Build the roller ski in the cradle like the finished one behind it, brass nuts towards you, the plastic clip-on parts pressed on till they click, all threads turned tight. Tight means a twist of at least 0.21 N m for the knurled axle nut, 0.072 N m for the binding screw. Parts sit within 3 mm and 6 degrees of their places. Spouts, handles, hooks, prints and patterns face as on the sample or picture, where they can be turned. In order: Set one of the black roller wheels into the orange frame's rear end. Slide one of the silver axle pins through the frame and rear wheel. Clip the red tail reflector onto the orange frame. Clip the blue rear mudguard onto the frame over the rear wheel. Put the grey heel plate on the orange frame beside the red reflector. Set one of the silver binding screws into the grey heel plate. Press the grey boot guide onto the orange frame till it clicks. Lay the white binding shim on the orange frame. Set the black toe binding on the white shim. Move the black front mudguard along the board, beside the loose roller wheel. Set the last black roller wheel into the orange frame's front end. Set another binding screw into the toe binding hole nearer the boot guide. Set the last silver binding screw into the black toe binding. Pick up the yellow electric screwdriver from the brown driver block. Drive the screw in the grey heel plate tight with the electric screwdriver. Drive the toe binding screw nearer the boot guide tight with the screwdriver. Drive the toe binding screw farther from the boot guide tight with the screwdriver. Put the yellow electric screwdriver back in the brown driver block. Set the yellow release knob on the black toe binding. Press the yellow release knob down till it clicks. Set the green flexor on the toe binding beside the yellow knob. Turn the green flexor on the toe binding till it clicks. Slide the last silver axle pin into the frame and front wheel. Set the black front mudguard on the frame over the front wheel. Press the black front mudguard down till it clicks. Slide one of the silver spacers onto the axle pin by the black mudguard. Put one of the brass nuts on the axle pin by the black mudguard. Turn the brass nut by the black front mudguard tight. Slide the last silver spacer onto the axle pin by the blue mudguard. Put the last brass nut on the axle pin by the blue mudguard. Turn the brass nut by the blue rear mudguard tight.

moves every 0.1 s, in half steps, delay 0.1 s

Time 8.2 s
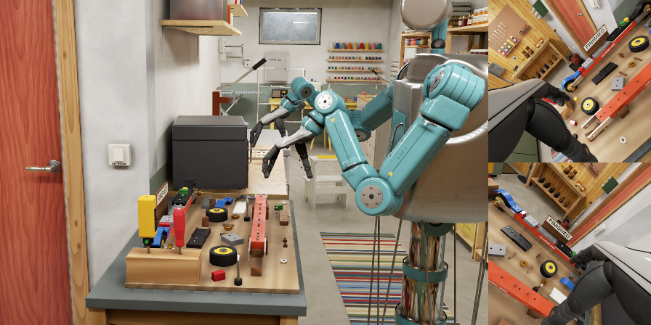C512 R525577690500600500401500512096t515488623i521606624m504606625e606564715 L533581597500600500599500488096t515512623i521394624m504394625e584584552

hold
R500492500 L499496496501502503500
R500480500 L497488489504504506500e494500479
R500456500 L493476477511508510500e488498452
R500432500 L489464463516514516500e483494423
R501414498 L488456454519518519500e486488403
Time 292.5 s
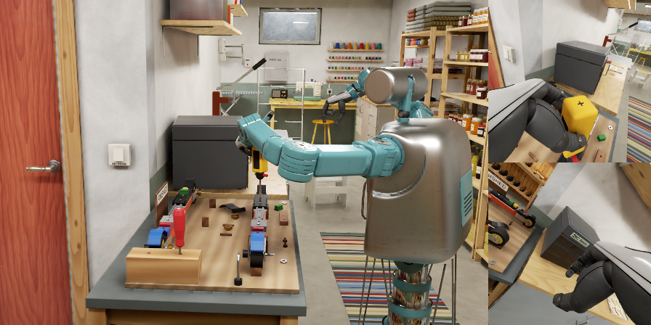C512 R592568784483598506407482531021t515522625i515572626m506544574e685561788 L514583681552565555574498433037t514483625i524430625m507431626e536567573

hold
hold
Lt497479495m499508497
L501510503
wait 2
L500510500
hold
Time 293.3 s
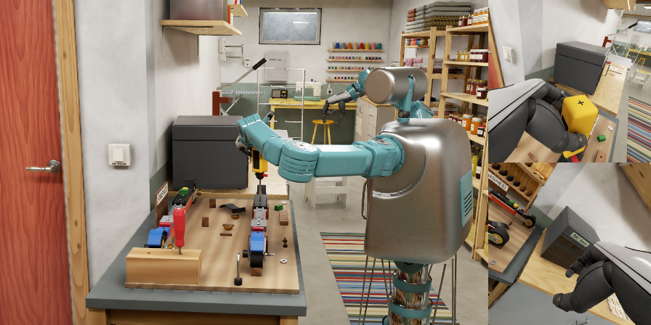C512 R592568784483598506407482531021t515522625i515572626m506544574e685561788 L514584681552565556574498433037t515483624i524430625m507431626e536567573

hold
L502510501t494478495m500506499
hold
hold
L503510499t491478495
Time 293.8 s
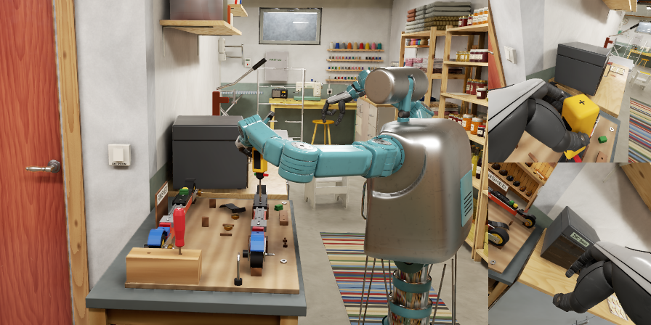C512 R592568784483598506407482531021t515522625i515572626m506544574e685561788 L514584682551565557575499434037t518484625i524430625m506433625e536567573

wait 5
L502512501
hold
L503508499
L503502499
L502498501
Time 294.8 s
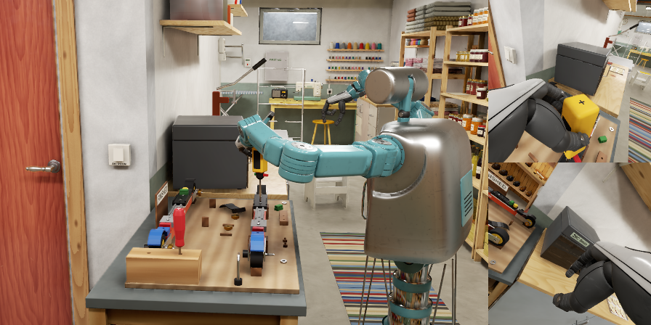C512 R592568784483598506407482531021t515522625i515572626m506544574e685561788 L514584681551565557575499434037t517484625i524430625m506432625e536567573

L502496501
L502496501t491478495
hold
L502496501502506501500
hold
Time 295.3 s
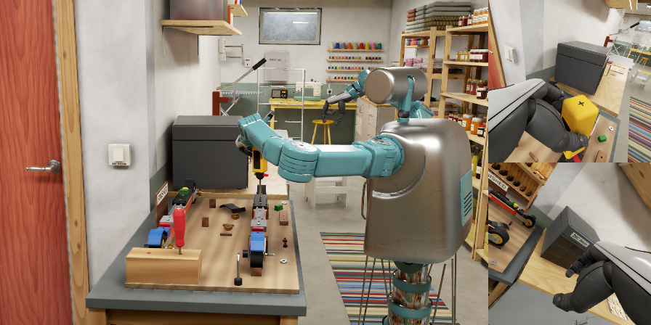C512 R592568784483598506407482531021t515522625i515572626m506544574e685561788 L514583681551565556575498434038t516484625i524430625m506432626e536567573

L503498499500506500500
hold
hold
L500498500500502500500
L501496498500498500500
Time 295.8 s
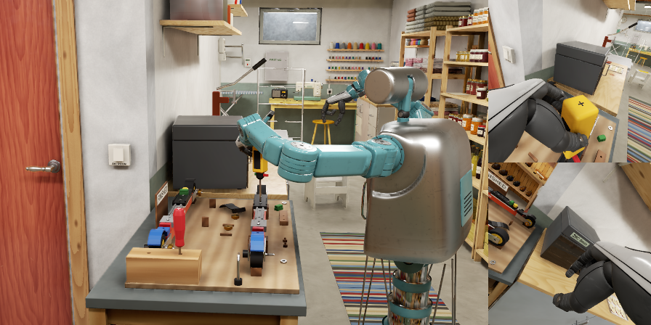C512 R592568784483598506407482531021t515522625i515572626m506544574e685561788 L514583681552565556574498433038t515484625i523430625m506432626e536567573

L501496496500490500500
L501496496502486501500
L501496496502482501500
L501496496500480500500
L501496496500480500500t497478495m501508498
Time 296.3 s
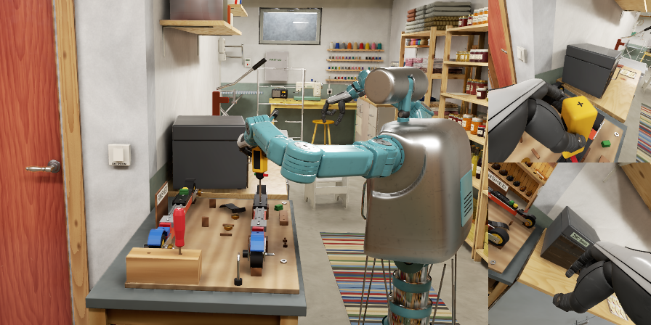C512 R592568784483598506407482531021t515522625i515572626m506544574e685561788 L514583681544565562583498444037t512483624i524430626m506431627e538567570

L503496497501482503500
L503496499501486503500t500480496m500510497
L501496498501490503500
L498494499t502480496
L500492500
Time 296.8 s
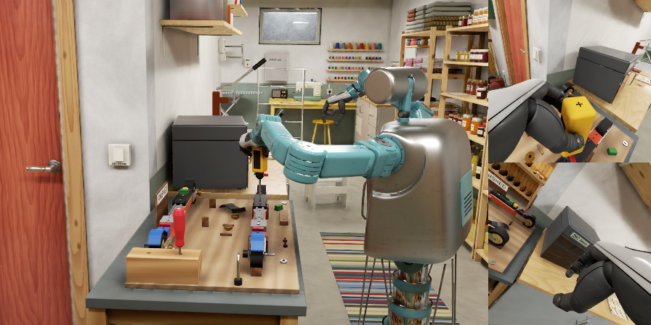C512 R592568784483598506407482531021t515522625i515572626m506544574e685561788 L514583680535565567590498456037t510482624i524430626m507430627e540567568

Re500502500 L500490500e503490499
L501492498500500500500t505480496m499511495
L501494498
L500498500500498500500t507480496
hold
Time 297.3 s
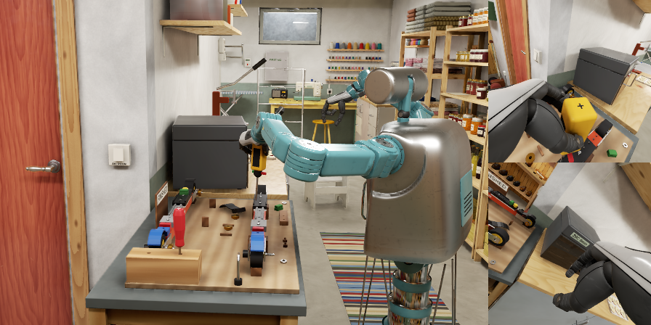C512 R592568784483598506407482531021t515522625i515572626m506544574e685561788 L514581680534565568590498456037t509481624i524431626m507430626e540565568

hold
hold
L502492501t506480496m499511497
L501486504500502500500
L502480520500510500500
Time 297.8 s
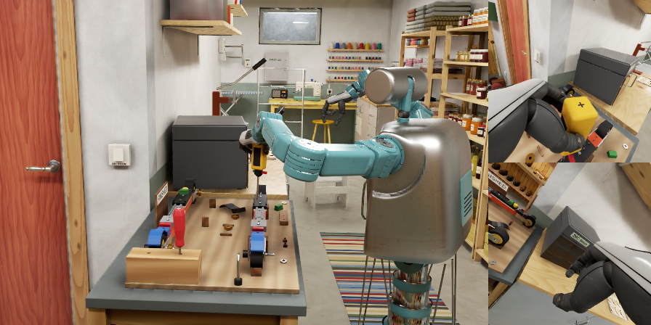C512 R592568784483598506407482531021t515522625i515572626m506544574e685561788 L514580681534565568590498457037t512482624i524430626m507430626e540565568

L503480535501520503500
L503484549501526503500
L503490554501530503500
L505496550501528503500
L504504539501522503500
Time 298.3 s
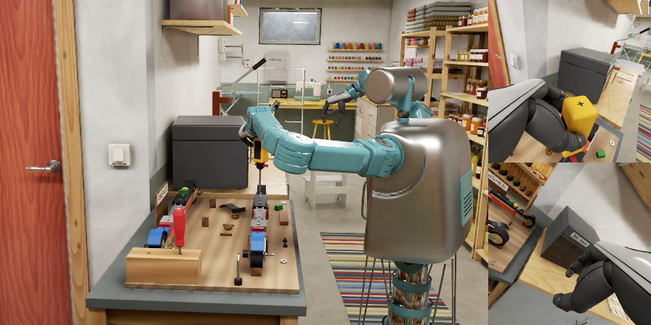C512 R592568784483598506407482531021t515522625i515572626m506544574e685561788 L515577691546565560579500439037t513482624i524430626m506430626e534563578

L503506524501512503500t505479496i498510497m500510497
L501508509502506501500
hold
L500502500500500500500
hold
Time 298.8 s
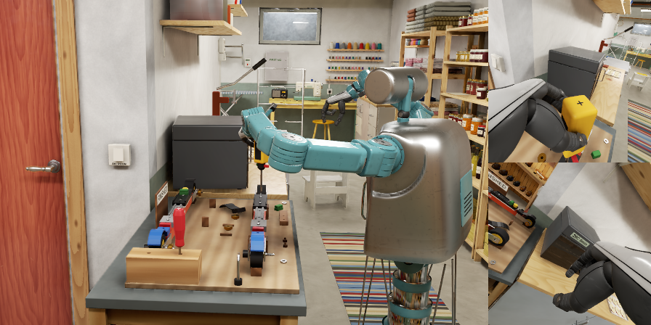C512 R592568784483598506407482531021t515522625i515572626m506544574e685561788 L516578695550565557574502432037t515482625i524430625m507431626e531563583

hold
hold
L501500498
L499502497
L499506497
L498510499
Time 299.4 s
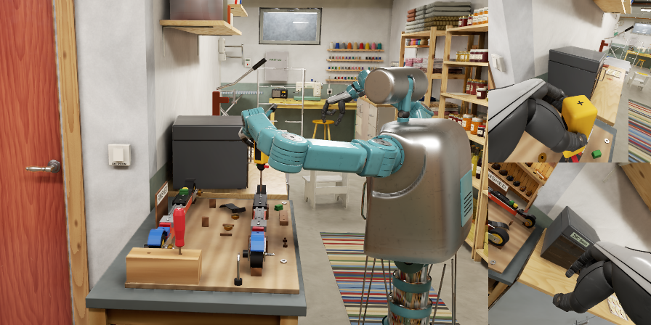C512 R592568784483598506407482531021t515522625i515572626m506544574e685561788 L516579695550566556574502433037t515482625i523430625m507431626e531563583

L500510500
L500508500
L501506498
L501504498
hold
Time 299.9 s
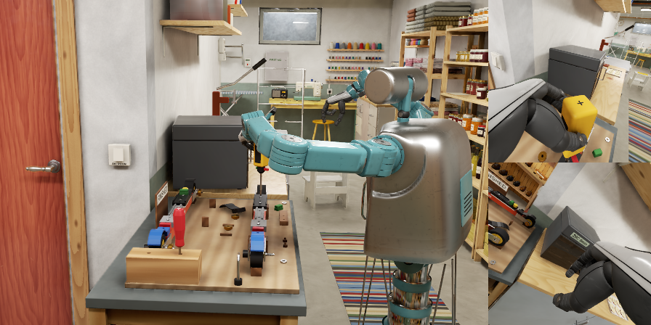C512 R592568784483598506407482531021t515522625i515572626m506544574e685561788 L516581695550566556574502433037t515482625i523430625m507431626e531564583

hold
hold
L498504499
L498508499
L498510499
L500512500
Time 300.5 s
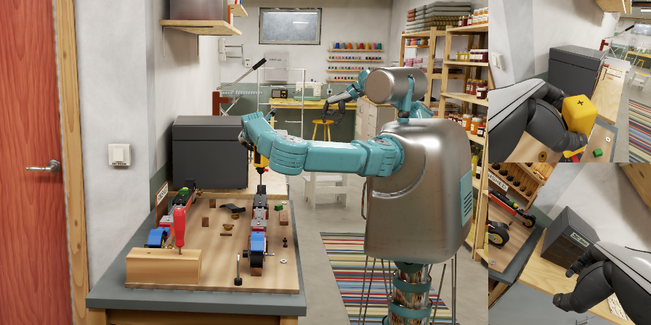C512 R592568784483598506407482531021t515522625i515572626m506544574e685561788 L516582695550565557574502433037t516482625i524430625m507431626e531565583

L500512500
hold
hold
Lt500479496
hold
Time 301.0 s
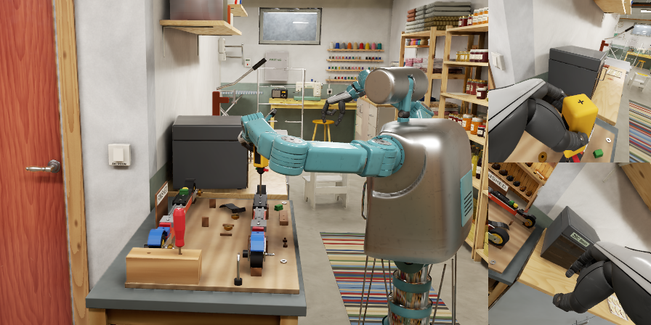C512 R592568784483598506407482531021t515522625i515572626m506544574e685561788 L515582695550565557574503433037t517482625i524430625m507431626e531565583

hold
hold
hold
hold
hold
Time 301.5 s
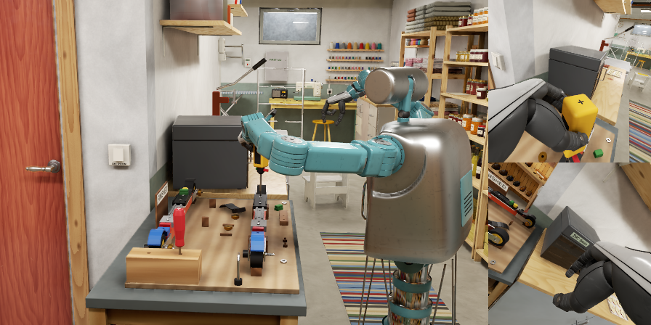C512 R592568784483598506407482531021t515522625i515572626m506544574e685561788 L515582695550565557574503433037t517482625i524430625m507431626e531565583

hold
Lt499479496
hold
L500510500
hold
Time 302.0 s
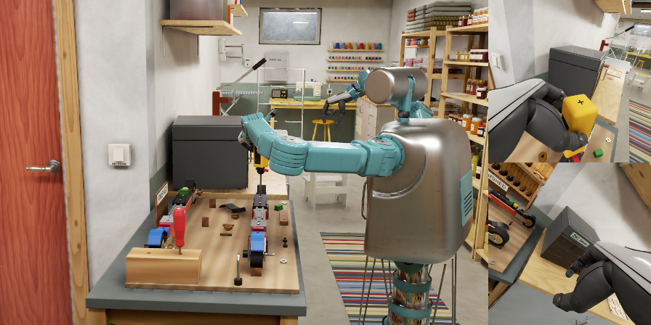C512 R592568784483598506407482531021t515522625i515572626m506544574e685561788 L516582695550565557574502433037t516482625i524430625m507431626e531565583

hold
hold
hold
hold
hold
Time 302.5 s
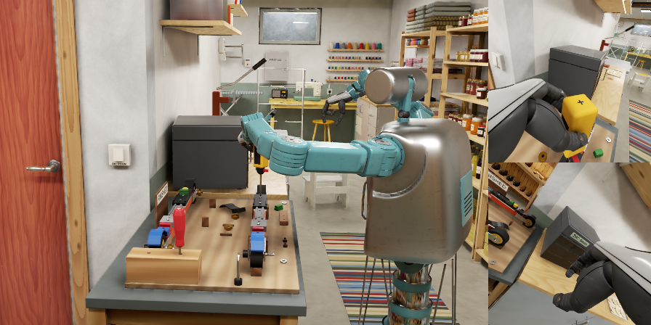C512 R592568784483598506407482531021t515522625i515572626m506544574e685561788 L515583695550565557574502433037t516482625i524430625m507431626e531565583

hold
hold
L502510501
Lt498479496i499510498
hold
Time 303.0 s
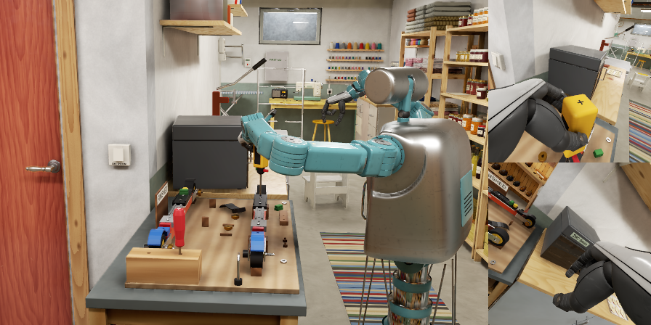C512 R592568784483598506407482531021t515522625i515572626m506544574e685561788 L515583695550565557574502433037t516482625i524430625m507431626e531565583

hold
L500510500
hold
hold
hold
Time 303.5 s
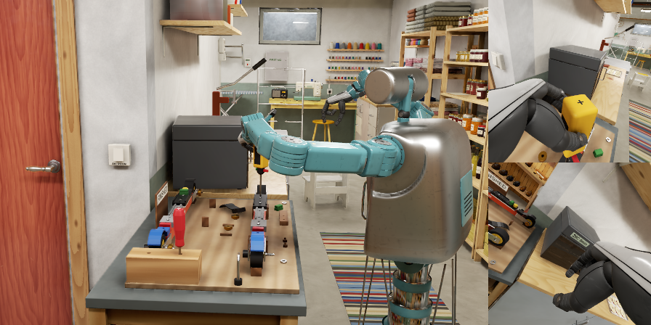C512 R592568784483598506407482531021t515522625i515572626m506544574e685561788 L515583695550565557574502433037t515482625i524430625m507431626e531565583

L500510500
hold
hold
hold
hold
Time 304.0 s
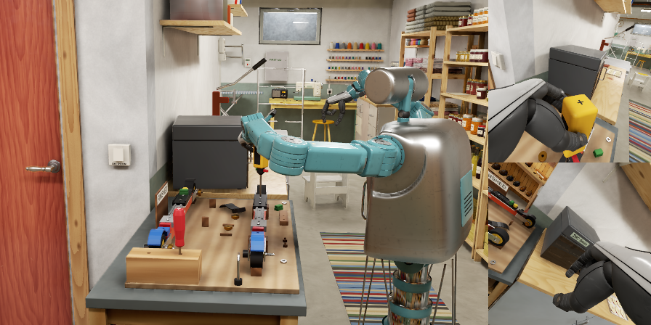C512 R592568784483598506407482531021t515522625i515572626m506544574e685561788 L515583695550565557574502433037t515482625i524430625m507431626e531565583

hold
L500510500
hold
hold
hold
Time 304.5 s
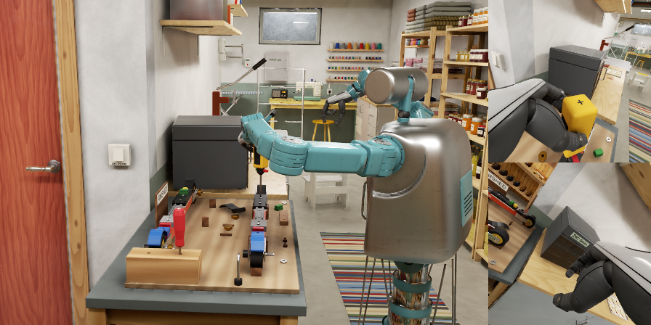C512 R592568784483598506407482531021t515522625i515572626m506544574e685561788 L515583695550565557574502433037t515482625i524430625m507431626e531565583

hold
L502510501
hold
L500510500
hold
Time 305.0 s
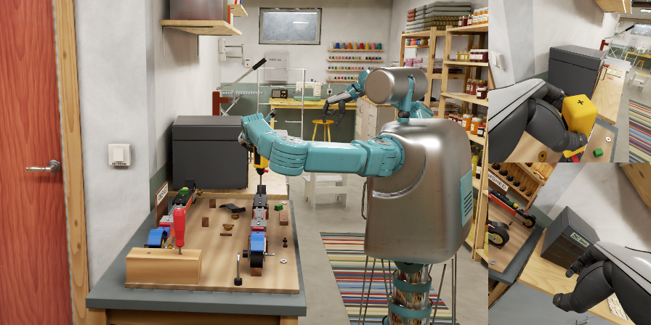C512 R592568784483598506407482531021t515522625i515572626m506544574e685561788 L516583695550565557574502433037t515482625i524430625m507431626e531565583

hold
hold
hold
hold
L500510500
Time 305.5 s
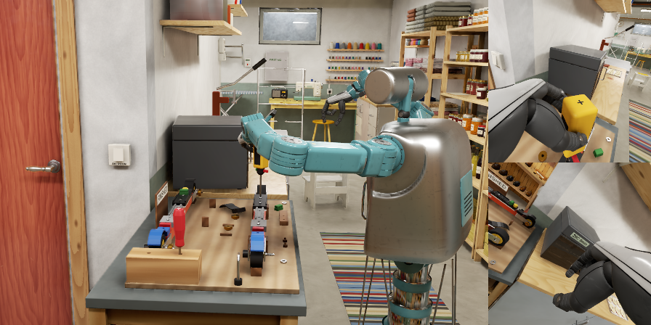C512 R592568784483598506407482531021t515522625i515572626m506544574e685561788 L515583695550565557574502433037t515482625i524430625m507431626e531565583

hold
hold
hold
hold
L502510501
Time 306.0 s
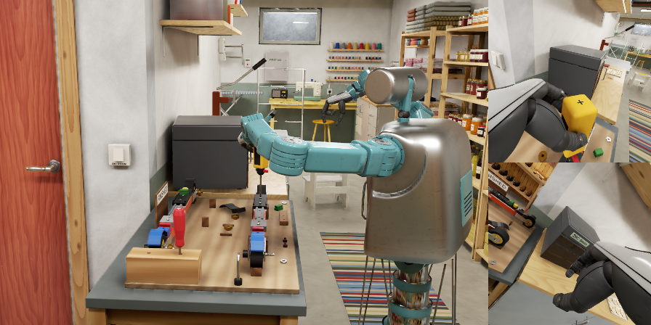C512 R592568784483598506407482531021t515522625i515572626m506544574e685561788 L515583695550565557574502433037t515482625i524430625m507431626e531565583

hold
hold
L500510500
hold
hold
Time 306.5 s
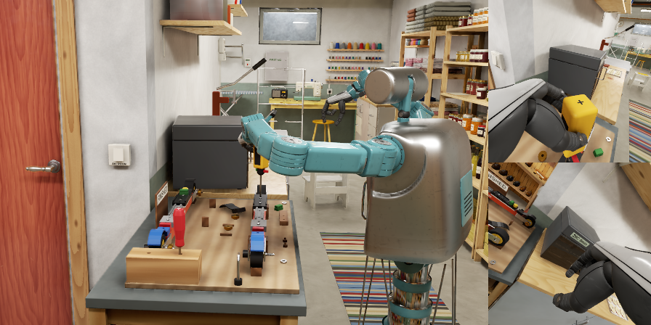C512 R592568784483598506407482531021t515522625i515572626m506544574e685561788 L516583695550565557574502433037t515482625i524430625m507431626e531565583

hold
L500510500
hold
hold
hold
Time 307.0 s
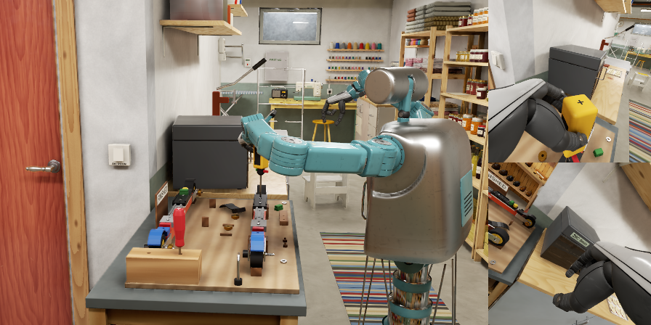C512 R592568784483598506407482531021t515522625i515572626m506544574e685561788 L516583695550565557574502433037t515482625i524430625m507431626e531566583

hold
L500510500
hold
hold
hold
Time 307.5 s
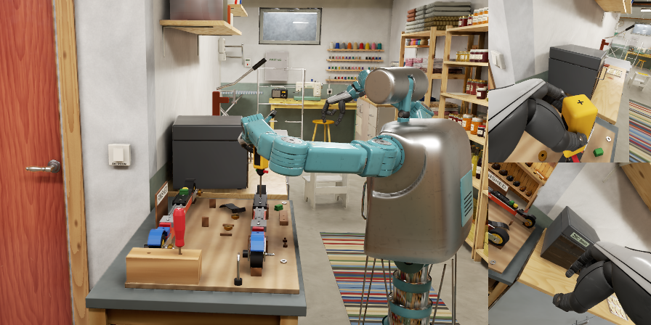C512 R592568784483598506407482531021t515522625i515572626m506544574e685561788 L515584695550565557574502433037t515482625i524430625m507431626e531566583

hold
hold
hold
hold
hold
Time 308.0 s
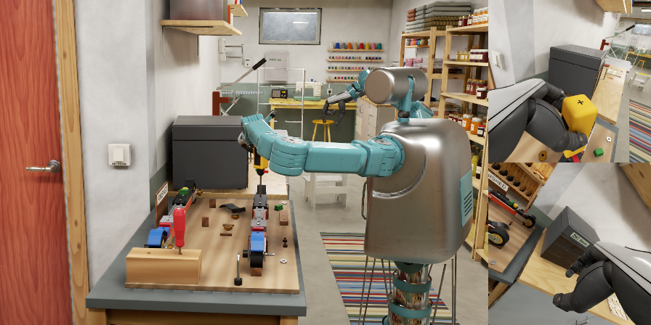C512 R592568784483598506407482531021t515522625i515572626m506544574e685561788 L515584695550565557574502433037t516482625i524430625m507431626e531566583

hold
L503508499
hold
Lt494479495
L504508499
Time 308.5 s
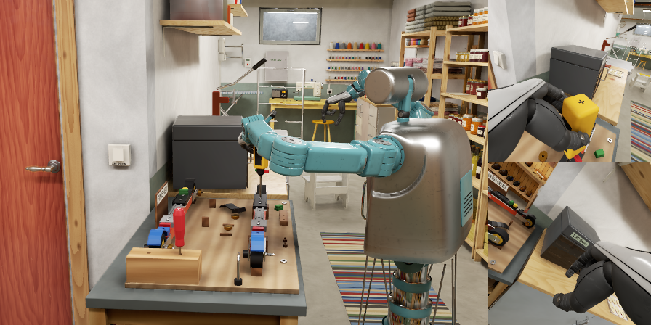C512 R592568784483598506407482531021t515522625i515572626m506544574e685561788 L515584695549565558575502434037t518483625i524430625m507432626e531566582

hold
hold
hold
L502510501
hold
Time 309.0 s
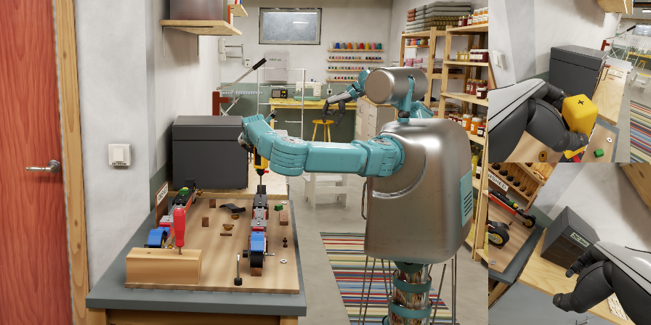C512 R592568784483598506407482531021t515522625i515572626m506544574e685561788 L515584695549565558575502434037t516483625i524430625m507432626e531566582

hold
Lt494478495i500510498m500507498
hold
Lt492478495
hold
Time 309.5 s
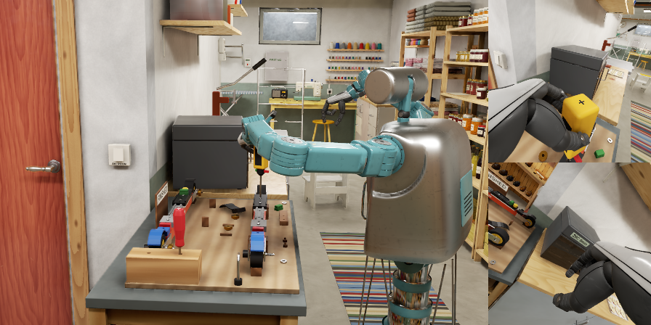C512 R592568784483598506407482531021t515522625i515572626m506544574e685561788 L515584695549565558575502434037t518484625i524430625m507433625e531566582

L504504499
L504500499
L504498501t491478494i499509498
L502494501
hold
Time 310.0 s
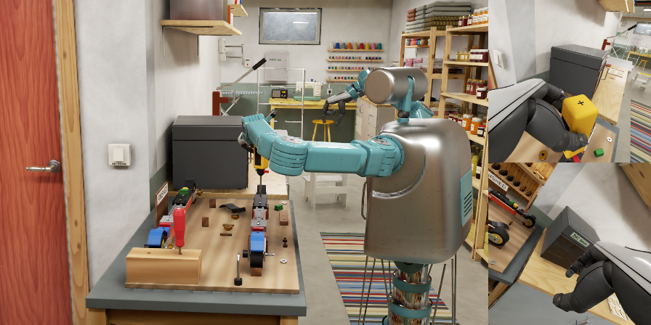C512 R592568784483598506407482531021t515522625i515572626m506544574e685561788 L516583695549565557575501434037t515483625i524430625m507431626e531565583

L500496500
Lt497479496m499509497
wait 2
L500500500
L500504500
L500508500t499479496
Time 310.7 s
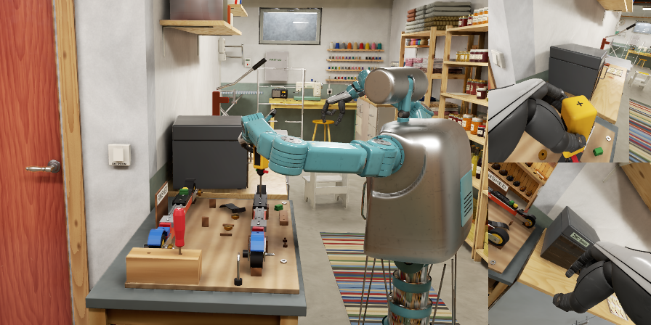C512 R592568784483598506407482531021t515522625i515572626m506544574e685561788 L516583695550566557574501433037t513483624i524430625m506431626e531565583

L500510500
hold
hold
L500510500
hold
hold
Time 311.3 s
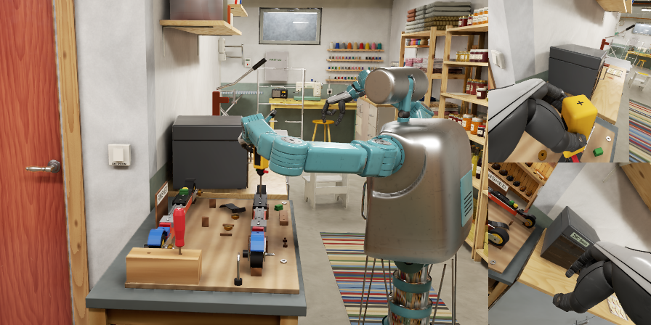C512 R592568784483598506407482531021t515522625i515572626m506544574e685561788 L516584695550565557574502433037t514483625i524430625m507431626e531566583

hold
hold
Lt493477495m500505499
L504508501
Lt491477494
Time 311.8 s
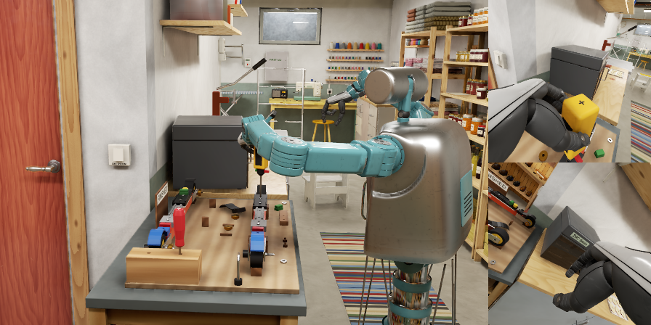C512 R592568784483598506407482531021t515522625i515572626m506544574e685561788 L515584695549565558575502434038t518484625i524430625m506433625e531566582

hold
hold
hold
L504510501
Lt490477494
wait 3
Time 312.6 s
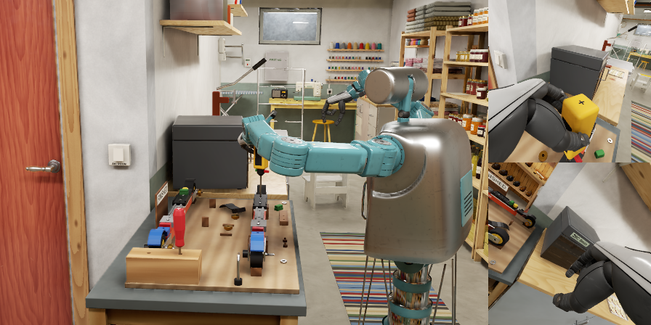C512 R592568784483598506407482531021t515522625i515572626m506544574e685561788 L515584695549565558575502434038t518484625i524430625m506433625e531566582

hold
hold
L503508499
L503502499
L502498501
L502496501
